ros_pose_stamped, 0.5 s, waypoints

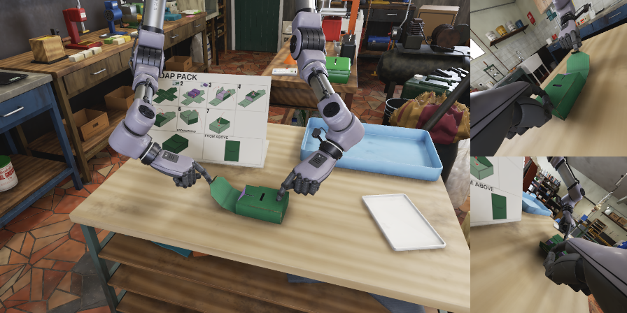R 460 -246 902, 7 21 -98, 28 94 22, 0, tips 33 78 95, 26 109 122, 5 40 64, -11 37 58, -27 36 55. L 559 43 897, 1 -19 -98, -41 89 -18, 0, tips 33 -79 95, 26 -110 121, 5 -40 64, -11 -38 59, -27 -36 55. Base. Camera 1217 -286 1467, -83 19 -53, 23 97 -1
right_pose: {position: {x: 0.4598, y: -0.2456, z: 0.9023}, orientation: {x: 0.142, y: 0.984, z: 0.108, w: 0.018}}
right_gripper: {position: 0.0000}
right_thumb: {thumb_x: 0.0327, thumb_y: 0.0778, thumb_z: 0.0945}
right_index: {index_x: 0.0263, index_y: 0.1089, index_z: 0.1219}
right_middle: {middle_x: 0.0050, middle_y: 0.0399, middle_z: 0.0638}
right_ring: {ring_x: -0.0112, ring_y: 0.0373, ring_z: 0.0584}
right_little: {little_x: -0.0269, little_y: 0.0364, little_z: 0.0546}
left_pose: {position: {x: 0.5588, y: 0.0428, z: 0.8965}, orientation: {x: 0.208, y: -0.973, z: 0.097, w: 0.014}}
left_gripper: {position: 0.0000}
left_thumb: {thumb_x: 0.0331, thumb_y: -0.0786, thumb_z: 0.0946}
left_index: {index_x: 0.0264, index_y: -0.1100, index_z: 0.1213}
left_middle: {middle_x: 0.0050, middle_y: -0.0400, middle_z: 0.0637}
left_ring: {ring_x: -0.0112, ring_y: -0.0375, ring_z: 0.0587}
left_little: {little_x: -0.0268, little_y: -0.0361, little_z: 0.0547}
base: {forward: 0.0000, left: 0.0000, turn_left: 0.000}

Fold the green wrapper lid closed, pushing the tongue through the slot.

right_pose: {position: {x: 0.4381, y: -0.2749, z: 0.8600}, orientation: {x: 0.144, y: 0.984, z: 0.107, w: 0.017}}
right_thumb: {thumb_x: 0.0327, thumb_y: 0.0777, thumb_z: 0.0945}
right_index: {index_x: 0.0268, index_y: 0.1111, index_z: 0.1209}
right_middle: {middle_x: 0.0050, middle_y: 0.0399, middle_z: 0.0637}
right_ring: {ring_x: -0.0110, ring_y: 0.0373, ring_z: 0.0588}
right_little: {little_x: -0.0267, little_y: 0.0358, little_z: 0.0548}
left_pose: {position: {x: 0.5552, y: 0.0452, z: 0.8898}, orientation: {x: 0.209, y: -0.974, z: 0.081, w: 0.016}}
left_thumb: {thumb_x: 0.0337, thumb_y: -0.0790, thumb_z: 0.0949}
left_index: {index_x: 0.0255, index_y: -0.1005, index_z: 0.1248}
left_middle: {middle_x: 0.0050, middle_y: -0.0400, middle_z: 0.0636}
left_ring: {ring_x: -0.0110, ring_y: -0.0376, ring_z: 0.0586}
left_little: {little_x: -0.0268, little_y: -0.0362, little_z: 0.0546}
base: {forward: 0.0001, left: 0.0001, turn_left: 0.000}
